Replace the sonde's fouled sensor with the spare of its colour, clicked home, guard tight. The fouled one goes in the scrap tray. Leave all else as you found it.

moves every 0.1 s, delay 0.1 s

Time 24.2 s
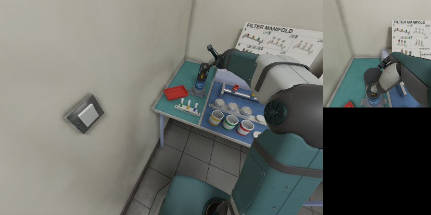C551 R563601412461585536567499575034t519511625i515577625m506544567e557541284

R493496505480466472500
R492497504485463471500t495529494m500500497
R492498503490461472500
R492499501494461472500
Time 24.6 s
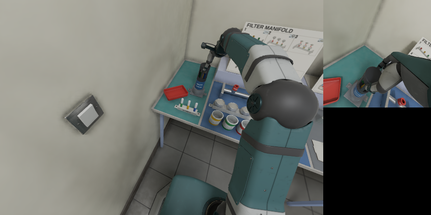C551 R563600413486599505529499596034t518512625i515578625m506544564e557546292

R492500499498461472500m500501499
R493501498502461471500
R494501496506462470500
R495502495511465470500
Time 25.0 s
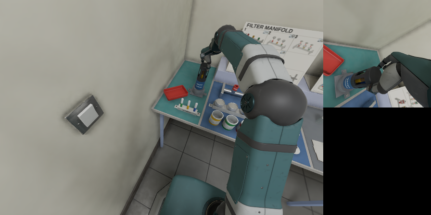C551 R561600413524597507474499597033t514513624i515579625m506544563e555547294

R496502494514469471500
R497502494515475473500
R498503495516480477500t502527495i503472494
R498502495514486482500
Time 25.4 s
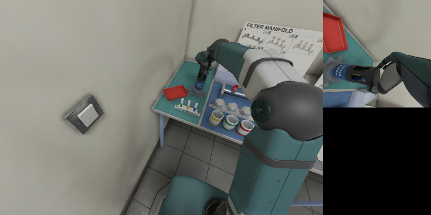C551 R561601412551574544435500576034t514513624i515579625m506545563e553540283

R499502496511491487500
R499501497507495493500
R500500498503498497500
R500499499
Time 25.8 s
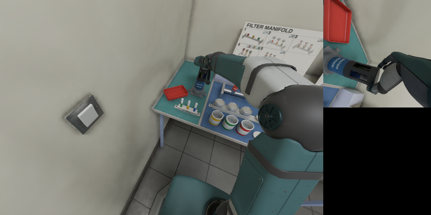C551 R560601412555562556429500570034t514513624i515579625m506545563e552538280

hold
Rt502520497i503479496
R500498499499501502500t500507499i501493499
R500497500496503505500t500499500i500501500
R501495502488511515500t500497500i500503500
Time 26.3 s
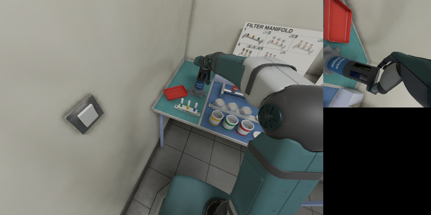C551 R560601412555563555430500571035t514512624i515580625m506545563e552539280

R500493503480520527500t500495500i500505500
R498494503478531536500t501484500i500517500m500499505
R495496500480538539500m500498507
R492498496486542538500t501490500i500511500m500498508
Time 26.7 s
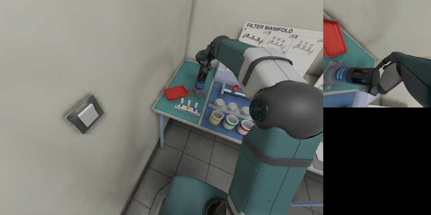C551 R559600411536591519457498590050t514502625i515591626m506544565e553544290

R492499492493541533500m500500506
R495498487497528522500i500499500m500501505
R498498483499513510500t500501500
R498499478500504503500
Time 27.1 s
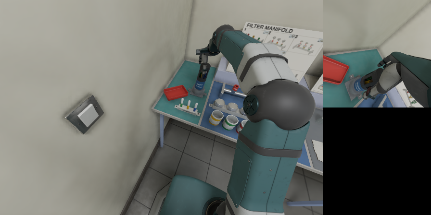C551 R555599408503600500501500600059t515496625i515597626m506543572e554544290

R498500474
R504499472500501500500
R513499476500502500500i497493501
R521500484500503500500i497494501
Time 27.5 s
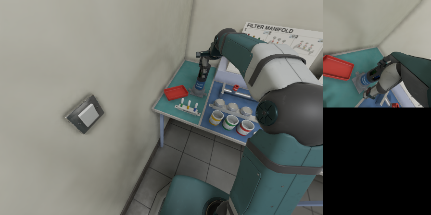C551 R555599397500600500505500600059t515497625i519599625m506544574e554538279

R528500491499505500500i496496500
R530501502499505500500i495502499
R526502512499504500500i495506499
R518502520i495510498
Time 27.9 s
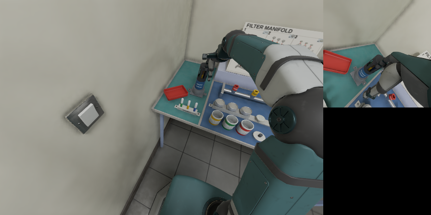C551 R563599395500600500510500599052t515497625i516585627m506544574e555538279

R510501525500501500500i497515498
R500501526501499500500i499518497
R488501524501497499500i500517497
R478500517500495499500i502510498
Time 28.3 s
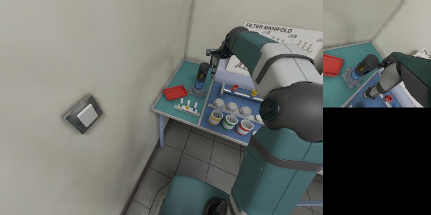C551 R567599402499600500513500599057t515497625i511595625m506544574e556542285

R475500509500495499500i503503500
R476500499500495500500i504498501
R478500490501496500500i504494502
R484500482500497500500i504490503
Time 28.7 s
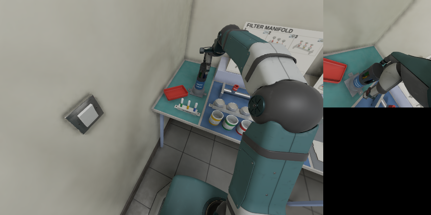C551 R558599406500600500507500600064t515497625i513608622m506544574e554543287

R491499477i502488503
R501499475500500500500i500486503
R511500477500502500500i499486503
R521500484500504500500i496489502
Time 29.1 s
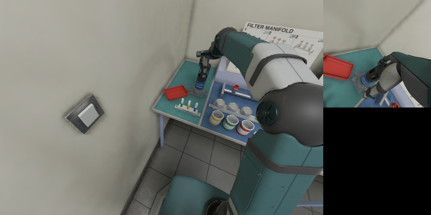C551 R555599397500600501505499600059t515497625i520600625m506544574e554538279

R527501492499505500500i495493501
R527501502499505500500i495500500
R524501510i496505499
R517501519500502500500i497509499
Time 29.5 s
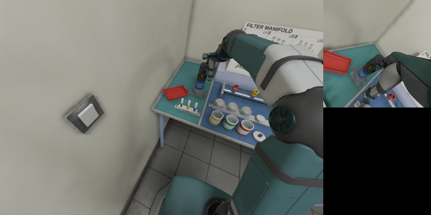C551 R563598395500600500511500599052t515497625i516585627m506544574e555538279

R510501524i498513498
R500501526500499500500i500517498
R489501525500497499500i501518497
R477500518500495499500i502513497
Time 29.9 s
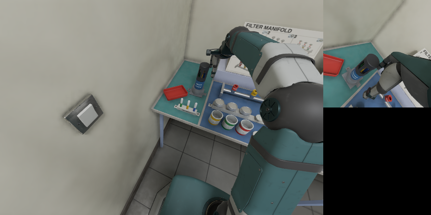C551 R567599402499600500513500599055t515497625i512591626m506544574e556541285

R473500509501495499500i504505499
R475499498501495500500i505499501
R479499490501496500500i505494502
R484499482500497500500i504491503
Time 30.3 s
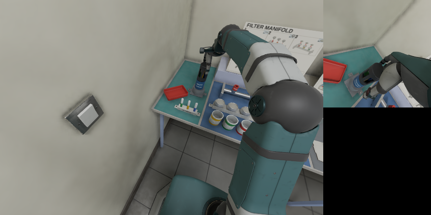C551 R558599405500600500507500600064t515497625i515608622m506544574e554543287

R490499478i501489503
R496499484i499488504
R501500493i497488503
Ri497490502
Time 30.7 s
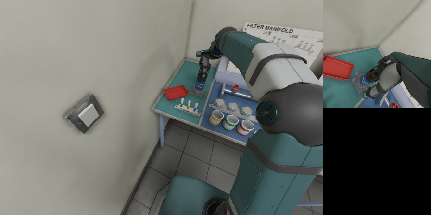C551 R554598399500600500504500600060t515497625i519600625m506544574e553539282

hold
Ri496494501
R503501500i497496500
Ri497498500
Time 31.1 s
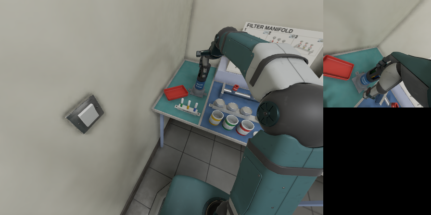C551 R554598399500600500504500600057t515497625i518594626m506544574e553539282

Ri496499499
R504502499i496500499
R507501494i495501499
R513501486500502500500i495501499
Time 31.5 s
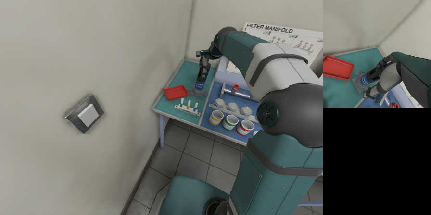C551 R554598399500600500504500600057t515497625i517593626m506544574e553539281

R510500481500505502500i495502499
R503500482500508505500
R503500486501514510500i497504499
R511501490503521514500t500502500i501498500
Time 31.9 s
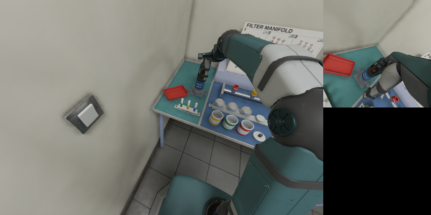C551 R554598392495600501512500599057t515497625i512595625m506544574e553536273

R519501497505526517500t500510500i503495501
R522501506507529519500t500510500
R520502515510529520500t500504500i502495500
R518503521513527520500t500503500
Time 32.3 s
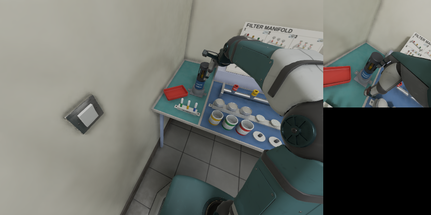C551 R560598393473595515548500588047t515505625i515591626m506544574e555535271

R514503525516524520500i500497500
R508503528518521519500t500503500
R502503528520517518500t500499500
R496504526521513518500t500502500i500496500
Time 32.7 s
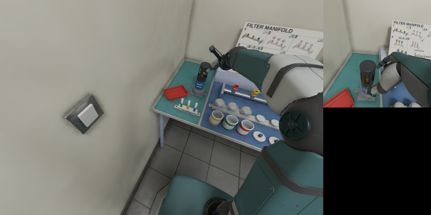C551 R564599403459581542571500570044t515507625i515588626m506544574e556536274

R495503519516508513500t500499500i500501500
R497502509508503506500t500503500i500497500
Rt500503500i500496500
Ri500497500
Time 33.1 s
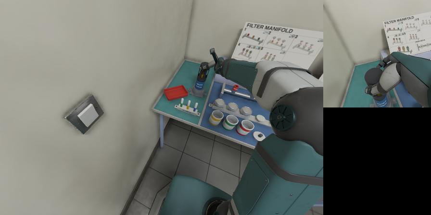C551 R562599412453562563580500560042t515508625i515586626m506544574e556538278

R500500499500500500500t500503500i500496500
Rt500503500i500496500
Rt500503500
R500500500t500503500i500501500
Rt500503500
Rt500499500i500500499
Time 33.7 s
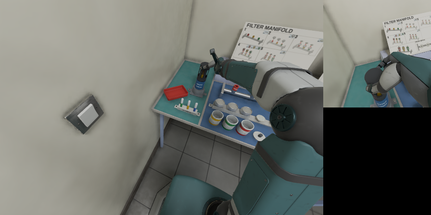C551 R562599411453562563580500560035t515513625i515582625m506544574e556538278

Rt501505499i501493499m500500499
Rt501511499i501487499m500500497
Rt501515498i502484499
Rm500500497
Rt501516498i501483498m500500497
Rm500500497
Rm500500497
Rm500500497
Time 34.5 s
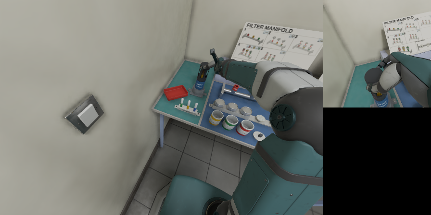C551 R562599412453562563580500560033t515514624i515581625m506544568e556538278

hold
Rm500500497
hold
R499499501493496494500
R499497503483489486500m500501498
R498496506476481477500
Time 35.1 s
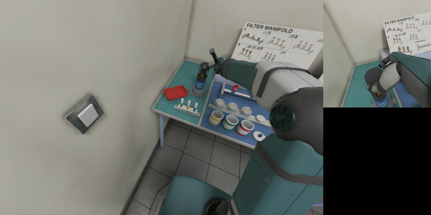C551 R562599412454568557578499563033t515514624i515581625m506544565e556538279

R497496507474473472500
R496496506477467469500
R495497505482462469500
R494498504488459469500
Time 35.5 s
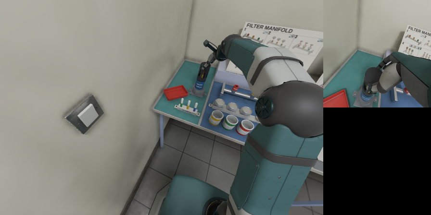C551 R562599412470593519552499585033t516514624i514580625m506545563e556543288

R494499502493458469500
R493500500498457469500
R493501498502458468500
R494501497507460468500
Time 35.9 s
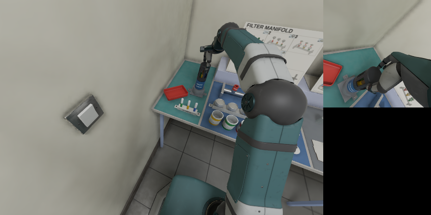C551 R561599412515599503488499599033t516514624i514580625m506545563e555547294

R494502495512462467500
R496503495516468469500t499516498
R497503494517475472500
R498503495516482477500
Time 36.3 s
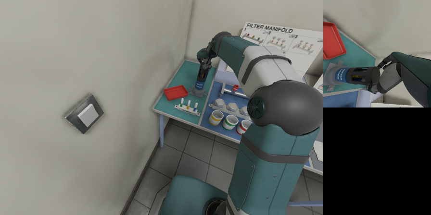C551 R561599412547581535441499581033t515514624i515580625m506545563e553540283

R499503496514488483500
R500500498509493490500
R500497500504497495500
hold
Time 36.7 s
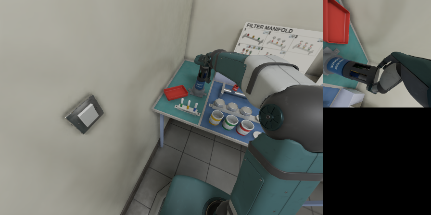C551 R560599412555562556429500571033t515514624i515580625m506545563e552538279

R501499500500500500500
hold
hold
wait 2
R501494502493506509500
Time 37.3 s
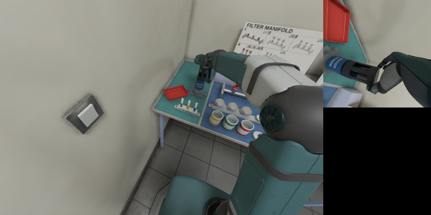C551 R560598412555562556429500570033t515514624i515580625m506545563e552538279

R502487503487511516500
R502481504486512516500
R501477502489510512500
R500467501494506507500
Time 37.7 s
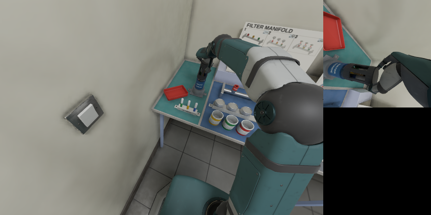C551 R561592412548580536440500580033t514514624i515580625m506545563e553541284

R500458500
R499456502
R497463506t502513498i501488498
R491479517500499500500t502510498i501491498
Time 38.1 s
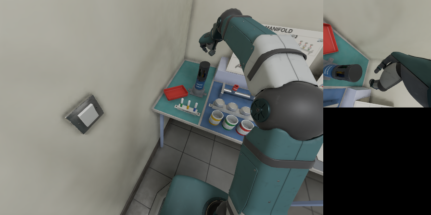C551 R560576413547582533442500581009t515530623i516563623m506545563e553542286

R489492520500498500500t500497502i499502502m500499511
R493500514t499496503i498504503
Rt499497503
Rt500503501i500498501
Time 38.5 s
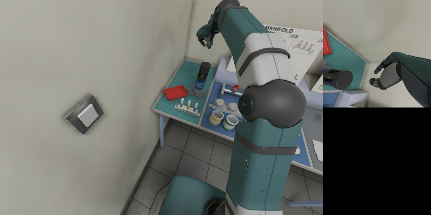C551 R557574418546582534440500580008t515530625i515564625m506543573e552546292

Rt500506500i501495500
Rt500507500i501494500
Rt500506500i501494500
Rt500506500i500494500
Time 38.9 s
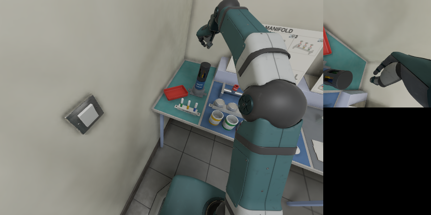C551 R557574418546582534440500580000t515537625i516558626m506544574e552546292

Rt500506500i501494500
R501502499499503504500t500488499i499510499
R504507498497511511500t500477500i499521500
R507514496494520519500t501470500i499533499
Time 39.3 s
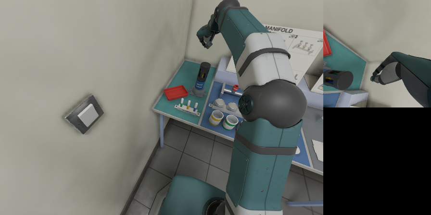C551 R557575418542585530446498584007t515531625i516563626m506544574e552546293

R510522495492528526500t500474500
R510524493492533529500
R510523493492532527500t499492499
R509521494493527522500
